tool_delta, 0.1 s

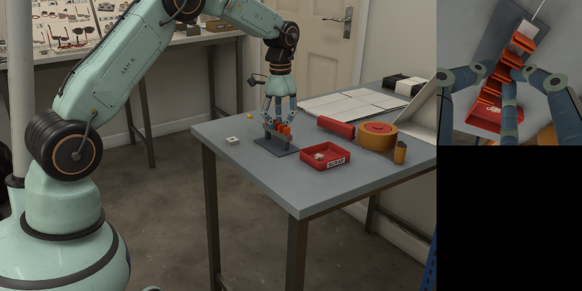R 162 448 1055, 1 100 -2, 88 0 48, 15, tips 0 -27 146, 9 5 146, -9 5 147. Camera 522, -2 44 90, 100 4 0

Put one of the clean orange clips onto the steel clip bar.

R500500500500500500521t500482498i509505499m495503500
